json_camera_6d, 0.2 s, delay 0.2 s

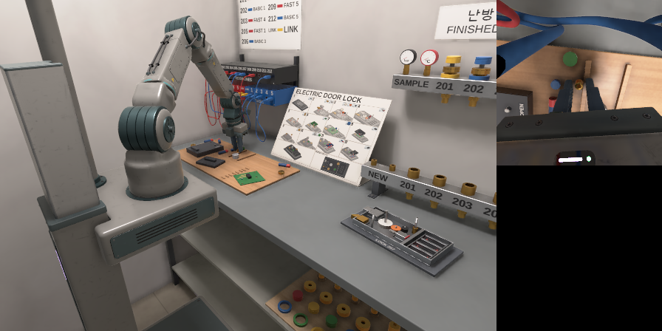R -46 -76 1387, 13 86 49, 78 22 -59, 20. Base. Camera 511, -5 -92 -40
{"arm": {"position": [-0.046, -0.076, 1.387], "rotation": [0.617, -0.457, 0.641, 0.777, 0.221, -0.589], "gripper": 0.020}, "base": [0.000, 0.000, 0.000]}

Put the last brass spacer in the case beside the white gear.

{"arm": {"position": [-0.046, -0.085, 1.380], "rotation": [0.617, -0.454, 0.643, 0.777, 0.223, -0.589], "gripper": 0.009}, "base": [0.000, 0.000, 0.000]}
